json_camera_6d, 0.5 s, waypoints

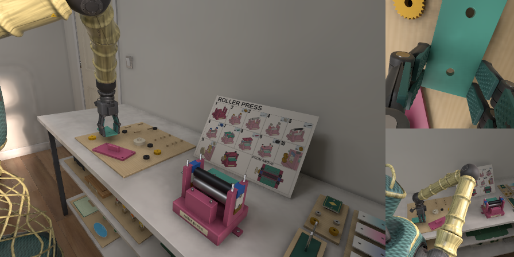R -406 11 992, -7 94 34, 73 -18 66, 55. Base. Camera 442, 7 -93 -35
{"arm": {"position": [-0.406, 0.011, 0.992], "rotation": [-0.679, -0.300, 0.670, 0.731, -0.184, 0.657], "gripper": 0.055}, "base": [0.000, 0.000, 0.000]}

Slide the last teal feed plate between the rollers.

{"arm": {"position": [-0.282, 0.015, 0.841], "rotation": [-0.662, -0.285, 0.693, 0.749, -0.200, 0.632], "gripper": 0.041}, "base": [0.000, 0.000, 0.000]}
